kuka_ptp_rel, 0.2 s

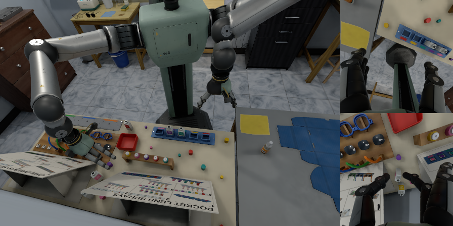R joints 121 58 -125 90 -82 16 59, 531 -441 911, 0 0 -100, 52 86 0, 28, tips 0 -24 145, 23 97 134, 0 22 147, -23 102 129. L joints 131 31 -114 126 -68 28 -87, 416 120 981, 0 0 -100, 0 -100 0, 126, tips 0 76 145, 23 -74 147, 0 -74 147, -23 -74 147. Torso joints 648. Base. Camera 866 -66 1557, -61 -3 -79, 11 99 -12

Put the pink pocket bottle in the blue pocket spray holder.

R: PTP_REL {A1 -4.01, A2 -2.44, A3 1.16, A4 -8.96, A5 0.64, A6 0.79, A7 10.61}
R: GRIP(28.0)
